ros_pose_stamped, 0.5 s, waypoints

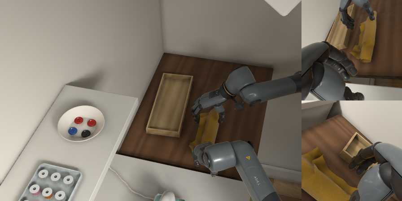R 497 -96 74, 0 3 -100, 99 14 1, 66, tips 16 5 123, 27 88 125, 6 88 125, -16 88 121. L 442 141 119, -3 -2 -100, -59 81 0, 34, tips 17 -21 124, 26 -72 125, 6 -72 124, -15 -72 121. Base. Camera 290 951 1275, 27 -65 -71, -95 -31 -8
right_pose: {position: {x: 0.4973, y: -0.0961, z: 0.0744}, orientation: {x: -0.657, y: -0.754, z: -0.014, w: 0.009}}
right_gripper: {position: 0.0662}
right_thumb: {thumb_x: 0.0165, thumb_y: 0.0051, thumb_z: 0.1234}
right_index: {index_x: 0.0273, index_y: 0.0876, index_z: 0.1246}
right_middle: {middle_x: 0.0056, middle_y: 0.0880, middle_z: 0.1246}
right_ring: {ring_x: -0.0163, ring_y: 0.0881, ring_z: 0.1213}
left_pose: {position: {x: 0.4421, y: 0.1410, z: 0.1188}, orientation: {x: 0.309, y: -0.951, z: 0.004, w: 0.018}}
left_gripper: {position: 0.0342}
left_thumb: {thumb_x: 0.0172, thumb_y: -0.0215, thumb_z: 0.1236}
left_index: {index_x: 0.0258, index_y: -0.0721, index_z: 0.1246}
left_middle: {middle_x: 0.0056, middle_y: -0.0722, middle_z: 0.1242}
left_ring: {ring_x: -0.0148, ring_y: -0.0720, ring_z: 0.1213}
base: {forward: 0.0000, left: 0.0000, turn_left: 0.000}

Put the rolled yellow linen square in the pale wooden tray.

right_pose: {position: {x: 0.4951, y: -0.0913, z: 0.0693}, orientation: {x: -0.689, y: -0.724, z: -0.012, w: -0.010}}
right_gripper: {position: 0.0665}
right_thumb: {thumb_x: 0.0166, thumb_y: 0.0050, thumb_z: 0.1230}
right_index: {index_x: 0.0269, index_y: 0.0876, index_z: 0.1246}
right_middle: {middle_x: 0.0056, middle_y: 0.0882, middle_z: 0.1249}
right_ring: {ring_x: -0.0166, ring_y: 0.0879, ring_z: 0.1213}
left_pose: {position: {x: 0.4370, y: 0.1496, z: 0.1197}, orientation: {x: 0.326, y: -0.945, z: 0.001, w: 0.002}}
left_thumb: {thumb_x: 0.0171, thumb_y: -0.0216, thumb_z: 0.1236}
left_index: {index_x: 0.0257, index_y: -0.0727, index_z: 0.1251}
left_middle: {middle_x: 0.0056, middle_y: -0.0731, middle_z: 0.1247}
left_ring: {ring_x: -0.0149, ring_y: -0.0719, ring_z: 0.1213}
